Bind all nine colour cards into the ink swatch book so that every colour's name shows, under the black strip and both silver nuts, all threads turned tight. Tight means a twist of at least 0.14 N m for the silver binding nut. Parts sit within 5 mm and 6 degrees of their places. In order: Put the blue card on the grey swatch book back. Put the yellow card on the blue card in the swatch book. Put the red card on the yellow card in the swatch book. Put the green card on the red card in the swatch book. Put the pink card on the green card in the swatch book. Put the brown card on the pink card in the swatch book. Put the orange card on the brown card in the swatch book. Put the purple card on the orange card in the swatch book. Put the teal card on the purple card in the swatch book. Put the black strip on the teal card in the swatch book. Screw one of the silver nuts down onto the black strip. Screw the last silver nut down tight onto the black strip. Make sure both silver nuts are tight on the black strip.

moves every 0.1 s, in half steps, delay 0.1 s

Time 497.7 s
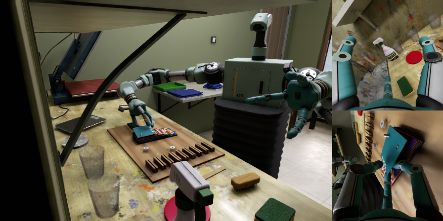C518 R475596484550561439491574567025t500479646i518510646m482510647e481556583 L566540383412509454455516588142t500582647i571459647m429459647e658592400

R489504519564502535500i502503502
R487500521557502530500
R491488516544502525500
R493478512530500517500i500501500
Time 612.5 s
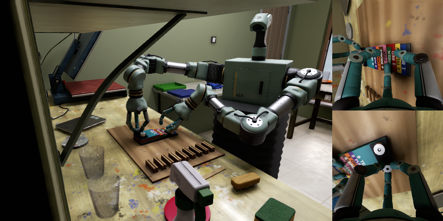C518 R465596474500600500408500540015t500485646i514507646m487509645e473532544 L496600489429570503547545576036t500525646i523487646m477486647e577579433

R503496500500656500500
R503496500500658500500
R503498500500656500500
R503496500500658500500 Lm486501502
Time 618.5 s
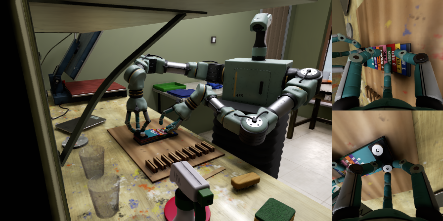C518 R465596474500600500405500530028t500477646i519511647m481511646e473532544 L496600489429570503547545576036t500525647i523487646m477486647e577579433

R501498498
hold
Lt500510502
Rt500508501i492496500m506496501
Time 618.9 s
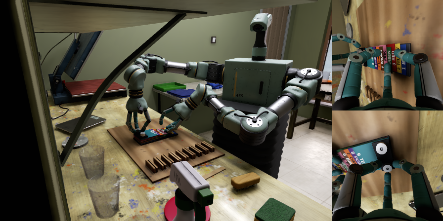C518 R465596474500600500402500520028t500477646i519511647m481511646e473531544 L496600489429570503547545576036t500525647i523487646m477486647e577579433

R502500501t500511501i490495500m509494501
Rt500505500i497499499m503498500
R502500501500502500500t500507496i489493494m510494494
R502500501500506500500t500515490i479488486m520489486
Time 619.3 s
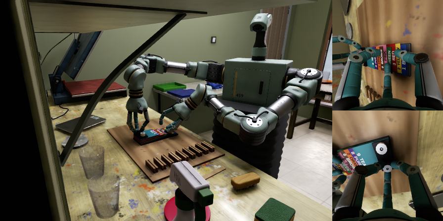C518 R465596474500600500402500520018t500483648i515509647m485509648e473531544 L496600489429570502547545576036t500526646i523487646m477487647e577579433

R502498501500512500500t500521487i472484480m526485481 Lm487504501
R502498501500524500500
R502496501500542500500i475484481
R502496501500558500500t500518490i477485483m521486485
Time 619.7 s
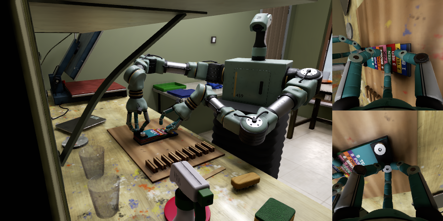C518 R465596474500600500404500528014t500485646i513508646m488509646e473532544 L496600489429570503547545576036t500526646i523487646m477486646e577579433

R503496500500568500500m520485485 Lm487505502
R503496500500572500500
R503496500500572500500
R503496500500572500500
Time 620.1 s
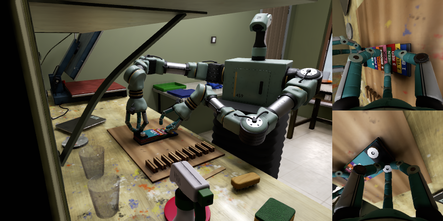C518 R465596474500600500420500560014t500484646i513507646m488509645e473533544 L496600489429570503547545576036t500526646i523487646m477486646e577579433

R503496500500572500500
R501496498500572500500
R500496500500572500500i475487483m519483485
R500496500500572500500t500520489i473486481m520482484
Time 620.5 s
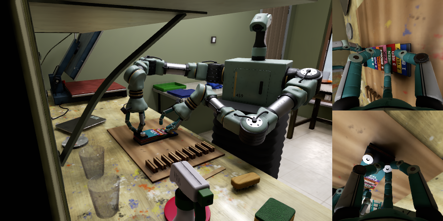C518 R465596474500600500449500586014t500484646i514507646m488509645e473534544 L496600489429570503547545576036t500526646i523487646m477486646e577579433

R500496500500574500500t500522487i471485478m523480481
R501496498500574500500t500525484i468483474m526479477
R501496498500574500500i467483473m527478476 Lm488505502
R501496498500564500500 Lm488505503
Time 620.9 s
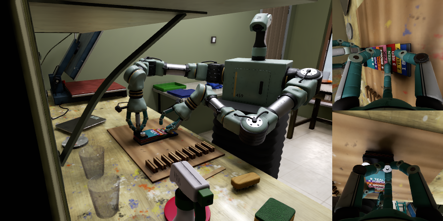C518 R465596474500600500487500599014t500485646i513507646m488509645e473536544 L496600489429570503547545576036t500526646i523487646m477486646e577579433

R502496501500550500500
R502496501500536500500 Lm488506503
R500496500500528500500
R501496498500526500500 Lt500509503
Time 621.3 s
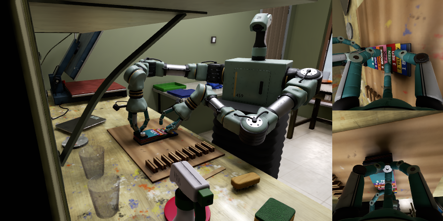C518 R465596474500600500514500599014t500485646i513507646m489509645e473537545 L496600489428570502547545576036t500526646i523487646m477487647e577579433

R501496498500526500500m526477476
R501496498500522500500
hold
Lm487505502
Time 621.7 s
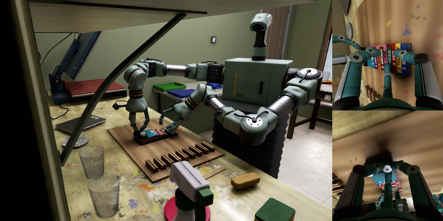C518 R465596474500600500527500596014t500485646i513507646m489509645e473537544 L496600489428570502547545576036t500526646i523487646m477487647e577579433

Rt501525484m525476476
hold
Lt500508503
Rt501520489i474487482m522483484 Lm487504501
R500494500500494500500t500507497i490495495m507493496
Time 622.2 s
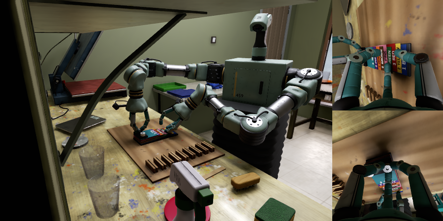C518 R465596474500600500528500596014t500485646i513507646m489509645e473537544 L496600489428570502547545576036t500526646i523487646m477487647e577579433

R502494501502488501500t500499500i501500500m499500500 L501516498
R502496501502484501500t500498500i501501500m498501500 L501516498
R502496501500482500500t500497499i502501499m498501499 Lm488505502
R503498500500484500500t500497499i502501499m498501499
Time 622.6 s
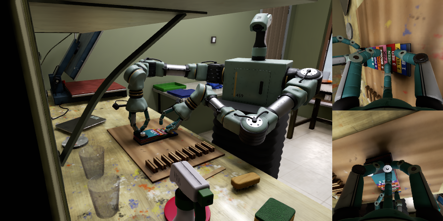C518 R465596474500600500522500597019t500482646i515508646m486511646e473537544 L496600489429570503547545576036t500525646i523487646m477487646e577579433

R503498500500486500500 L501518498
R503500500500488500500t500499500 Lt500509502
R502498501500490500500t500499501i502502501m497500501
R502498501500492500500t500499501i502502501m497500501
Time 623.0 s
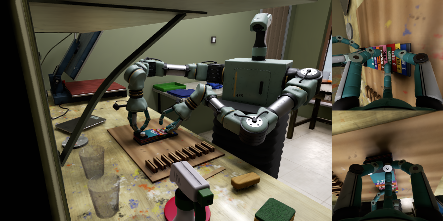C518 R465596474500600500515500599023t500480645i517509646m485512645e473537544 L496600489429570503547545576036t500526646i523487646m477487646e577579433

Rt500498501i502502501m497500501 Lm489504502
R502498501500496500500
Rm498500500
hold
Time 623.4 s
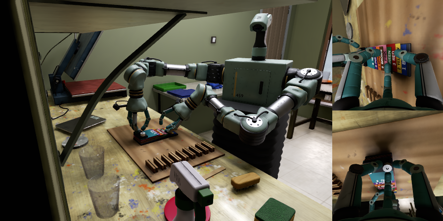C518 R465596474500600500512500599027t500478646i519511647m482511646e473536544 L496600489429570502547545576036t500526646i523487646m477487646e577579433

R501498498m499500500
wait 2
Rt500508500i493496500m506496500
R502500501t500511500i491495500m509494500
Rt500504500i497499499m503498500
